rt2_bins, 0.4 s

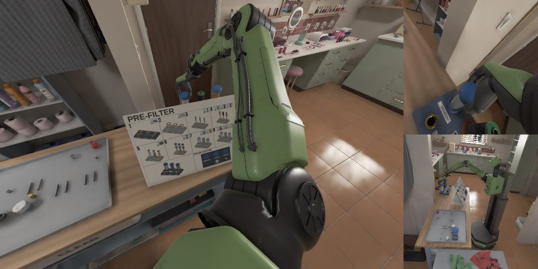R 608 -488 151, 0 1 -100, 100 5 0, 50, tips 10 16 124, 26 80 126, 7 82 125, -10 43 55. Base. Head -49 48. Camera 103 -59 564, 44 -50 -75, -75 -66 0

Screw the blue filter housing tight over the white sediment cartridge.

0 127 127 128 157 129 88 162 131 126 129 128 128 128 127 129 128 128 128 128 128 128 128 128 128
